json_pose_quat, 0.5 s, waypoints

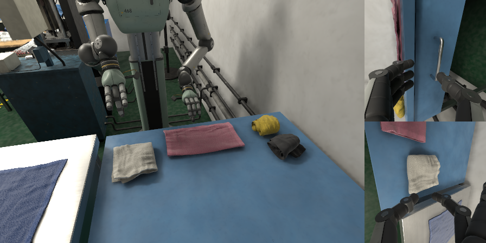R 624 -113 999, 61 8 -79, 78 10 61, 24, tips 0 -22 145, 23 102 129, 0 20 146, -23 103 129. L 469 194 816, 91 0 -41, -41 1 -91, 43, tips 0 31 145, 23 -30 146, 0 -30 146, -23 -30 146. Base. Camera 1197 2 1378, -77 14 -62, 20 98 -2
{"right": {"position": [0.624, -0.113, 0.999], "rotation": [0.211, 0.626, 0.709, 0.246], "gripper": 0.024, "thumb": [0.000, -0.022, 0.145], "index": [0.023, 0.102, 0.129], "middle": [0.000, 0.020, 0.146], "ring": [-0.023, 0.103, 0.129]}, "left": {"position": [0.469, 0.194, 0.816], "rotation": [0.384, -0.590, 0.598, -0.383], "gripper": 0.043, "thumb": [0.000, 0.031, 0.145], "index": [0.023, -0.030, 0.146], "middle": [0.000, -0.030, 0.146], "ring": [-0.023, -0.030, 0.146]}, "base": [0.000, 0.000, 0.000]}

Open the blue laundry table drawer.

{"right": {"position": [0.624, -0.113, 0.998], "rotation": [0.211, 0.627, 0.709, 0.245], "index": [0.023, 0.103, 0.129]}, "left": {"position": [0.476, 0.195, 0.798], "rotation": [0.396, -0.587, 0.590, -0.389], "gripper": 0.032, "thumb": [0.000, 0.020, 0.143], "index": [0.023, -0.024, 0.145], "middle": [0.000, -0.024, 0.145], "ring": [-0.023, -0.024, 0.145]}}
